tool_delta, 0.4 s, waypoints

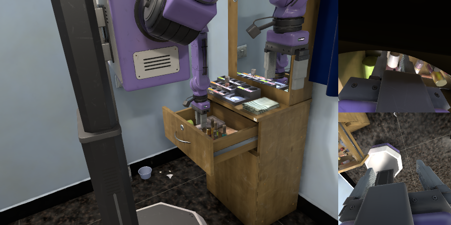R 276 240 677, 0 100 0, 33 0 -95, 94. L 100 615 1188, -2 100 -1, 43 0 -90, 33. Base. Camera 1159, -4 41 91, 100 9 0

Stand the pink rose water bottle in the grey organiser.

R500500500 L499501516500500500500 B500500500
